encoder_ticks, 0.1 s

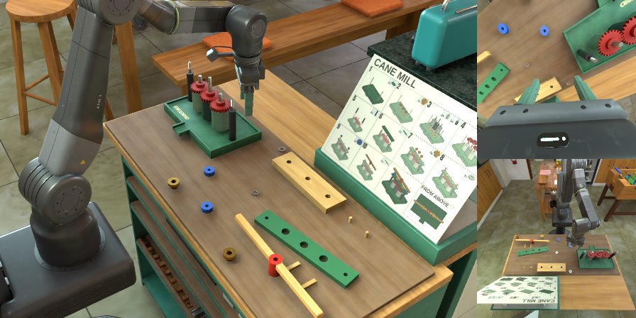R joints -12 34 72 0 73 38, 596 51 220, 0 0 -100, 43 90 0, 70. Torso joints 472. Base. Camera -90 -961 1019, 43 65 -63, 84 -54 1
1907,2439,2871,2050,2878,2476,70,472,0,0,2048

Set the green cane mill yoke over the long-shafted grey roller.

1969,2429,2906,2049,2854,2493,70,472,0,0,2048
